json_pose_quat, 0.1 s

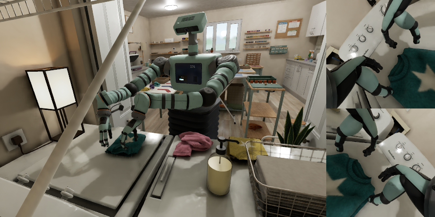R 641 -135 77, -5 3 -100, 82 57 -2, 51, tips 13 7 104, 18 71 106, 3 71 105. L 603 -27 79, -1 -5 -100, -100 2 1, 55, tips 13 -6 104, 18 -73 105, 3 -73 105. Base. Camera 1011 471 470, -75 -56 -35, -58 82 -6
{"right": {"position": [0.641, -0.135, 0.077], "rotation": [0.027, -0.464, -0.885, 0.000], "gripper": 0.051, "thumb": [0.013, 0.007, 0.104], "index": [0.018, 0.071, 0.106], "middle": [0.003, 0.071, 0.105]}, "left": {"position": [0.603, -0.027, 0.079], "rotation": [0.020, 0.699, -0.714, 0.013], "gripper": 0.055, "thumb": [0.013, -0.006, 0.104], "index": [0.018, -0.073, 0.105], "middle": [0.003, -0.073, 0.105]}, "base": [0.000, 0.000, 0.000]}

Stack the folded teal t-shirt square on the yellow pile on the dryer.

{"right": {"position": [0.642, -0.134, 0.070], "rotation": [0.043, -0.460, -0.887, 0.008], "middle": [0.003, 0.072, 0.105]}, "left": {"position": [0.604, -0.028, 0.071], "rotation": [0.036, 0.712, -0.702, 0.016], "thumb": [0.013, -0.005, 0.104]}}
